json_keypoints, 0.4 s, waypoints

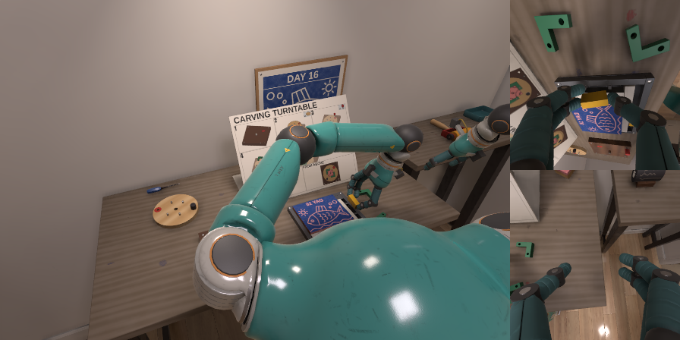R 486 -403 949, 49 7 -87, 23 -97 6, 70, tips 0 -44 146, 12 43 146, -12 43 147. L 435 -139 874, 10 34 -94, -99 -7 -13, 33, tips 0 26 146, 12 -22 146, -12 -26 147. Base. Camera -184 195 1471, 80 -3 -59, -7 -100 -4
{"right": {"points": [426.7, -411.5, 1052.9, 475.6, -359.8, 946.4, 496.5, -446.7, 951.4], "thumb": [0.0, -43.8, 145.5], "index": [11.5, 42.8, 146.5], "middle": [-11.5, 42.8, 146.5]}, "left": {"points": [423.2, -180.1, 986.6, 408.6, -141.3, 870.9, 461.0, -137.5, 877.7], "thumb": [0.0, 25.9, 145.5], "index": [11.5, -22.1, 146.0], "middle": [-11.5, -26.3, 146.6]}, "base": [0.0, 0.0, 0.000]}

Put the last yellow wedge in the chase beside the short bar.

{"right": {"points": [426.8, -411.3, 1053.3, 475.5, -359.6, 946.7, 496.5, -446.6, 951.8], "thumb": [0.0, -44.1, 145.5], "index": [11.5, 42.6, 146.4], "middle": [-11.5, 42.6, 146.4]}, "left": {"points": [421.9, -177.0, 980.9, 416.8, -139.1, 865.7, 453.6, -137.3, 870.6], "thumb": [0.0, 22.4, 144.5], "index": [11.5, -22.0, 146.0], "middle": [-11.5, -21.5, 145.7]}}
